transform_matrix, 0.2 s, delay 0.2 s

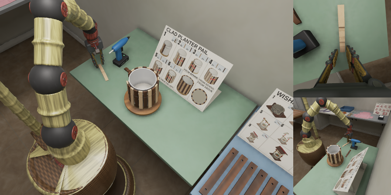R 475 376 22, 0 0 -100, -94 33 0, 30. Base. Camera 23 -472 1001, 40 38 -83, 69 -72 0
matrix: -0.330 -0.944 -0.001 0.475 -0.944 0.330 -0.003 0.376 0.003 -0.001 -1.000 0.022; gripper: 0.030
base: 0.000 0.000 0.000

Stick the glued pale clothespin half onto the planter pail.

matrix: -0.330 -0.944 -0.001 0.476 -0.944 0.330 -0.003 0.376 0.003 -0.001 -1.000 0.023; gripper: 0.017
